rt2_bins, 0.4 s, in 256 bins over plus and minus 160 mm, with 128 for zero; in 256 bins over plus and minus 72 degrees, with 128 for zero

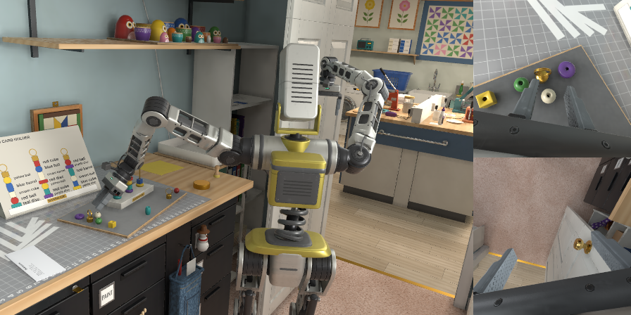R 471 -173 394, 0 0 -100, 0 100 0, 110. L 40 698 64, -37 55 -74, 83 56 0, 38. Base. Camera -1425 215 719, 96 -1 -29, 1 -100 7

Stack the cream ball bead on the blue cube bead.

0 128 128 128 128 128 128 0 128 128 113 128 128 128 167 128 128 128
